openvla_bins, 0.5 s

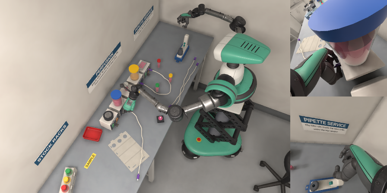R 290 -572 1969, -27 71 66, -61 -65 45, 16, tips 17 25 106, 17 69 108, 6 43 74, -10 40 66, -22 39 59. L -141 94 1814, -13 38 92, 41 -82 40, 4, tips 16 -35 106, 18 -63 108, 6 -45 63, -10 -43 56, -21 -42 51. Base. Camera 1594, -3 -55 -83

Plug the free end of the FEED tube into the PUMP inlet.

128 128 128 128 128 128 42 128 128 128 128 128 128 128 128 128 128 128 128 128 128 128 128 128 128 128 128 128 45 129 135 128 127 125 127 128 129 137 128 129 133 128 129 133 128 128 128
